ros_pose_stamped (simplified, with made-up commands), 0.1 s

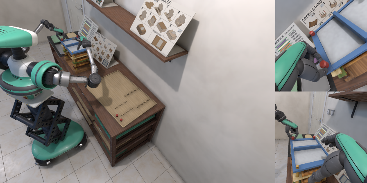R 530 -55 393, 10 64 -77, 84 36 41, 96, tips 15 -12 123, 21 106 124, 4 106 125, -13 107 122, -28 104 102. L 646 281 280, 3 -2 -100, -87 49 -3, 6, tips 16 -32 124, 15 -63 125, 7 -45 63, -10 -43 56, -22 -42 51. Base. Camera -485 -998 1191, 66 20 -72, 40 -91 12
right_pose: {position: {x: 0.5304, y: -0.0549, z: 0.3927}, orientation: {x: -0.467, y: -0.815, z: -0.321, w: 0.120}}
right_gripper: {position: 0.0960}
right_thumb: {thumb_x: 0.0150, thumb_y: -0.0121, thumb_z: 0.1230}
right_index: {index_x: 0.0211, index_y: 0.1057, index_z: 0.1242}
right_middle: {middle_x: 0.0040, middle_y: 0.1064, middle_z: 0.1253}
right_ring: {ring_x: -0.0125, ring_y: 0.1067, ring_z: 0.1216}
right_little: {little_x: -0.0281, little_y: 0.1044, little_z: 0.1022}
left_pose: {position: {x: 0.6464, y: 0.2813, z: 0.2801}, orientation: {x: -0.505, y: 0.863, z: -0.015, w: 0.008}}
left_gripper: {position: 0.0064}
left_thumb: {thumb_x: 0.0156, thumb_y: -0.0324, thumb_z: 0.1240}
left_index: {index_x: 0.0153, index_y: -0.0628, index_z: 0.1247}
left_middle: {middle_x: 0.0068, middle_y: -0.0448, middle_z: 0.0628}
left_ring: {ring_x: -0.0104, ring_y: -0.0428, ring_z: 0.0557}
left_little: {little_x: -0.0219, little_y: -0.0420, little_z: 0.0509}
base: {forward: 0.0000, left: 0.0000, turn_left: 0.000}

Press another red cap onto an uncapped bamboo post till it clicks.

right_pose: {position: {x: 0.5305, y: -0.0549, z: 0.3926}, orientation: {x: -0.467, y: -0.815, z: -0.321, w: 0.120}}
right_thumb: {thumb_x: 0.0149, thumb_y: -0.0120, thumb_z: 0.1231}
right_index: {index_x: 0.0211, index_y: 0.1056, index_z: 0.1243}
right_middle: {middle_x: 0.0039, middle_y: 0.1063, middle_z: 0.1253}
right_ring: {ring_x: -0.0126, ring_y: 0.1067, ring_z: 0.1216}
right_little: {little_x: -0.0282, little_y: 0.1043, little_z: 0.1022}
left_pose: {position: {x: 0.6462, y: 0.2811, z: 0.2736}, orientation: {x: -0.505, y: 0.863, z: -0.015, w: 0.008}}
left_gripper: {position: 0.0000}
left_thumb: {thumb_x: 0.0166, thumb_y: -0.0409, thumb_z: 0.1217}
left_index: {index_x: 0.0165, index_y: -0.0547, index_z: 0.1224}
left_middle: {middle_x: 0.0068, middle_y: -0.0446, middle_z: 0.0634}
left_ring: {ring_x: -0.0106, ring_y: -0.0432, ring_z: 0.0555}
left_little: {little_x: -0.0211, little_y: -0.0411, little_z: 0.0514}
